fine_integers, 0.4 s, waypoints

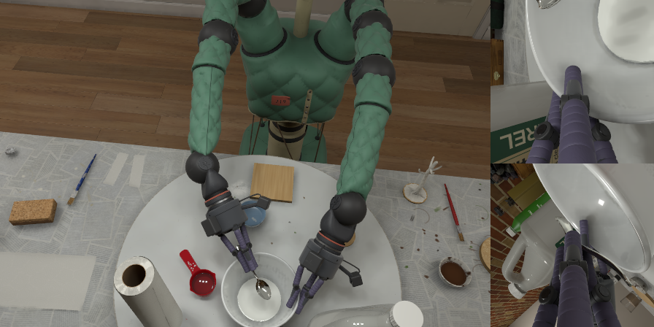R 855 -81 129, 71 53 -45, -36 -27 -89, 8. L 913 27 77, 71 -36 -60, -69 -54 -49, 11. Camera 1191 -59 966, -59 -6 -81, -12 99 1
85502,-8100,12884,-18692,9368,-5731,805,91311,2739,7736,-23142,14714,-13582,1070

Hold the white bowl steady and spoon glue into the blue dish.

83524,-10610,12834,-20159,8996,-4824,686,90035,1702,9815,-20224,14670,-13837,687
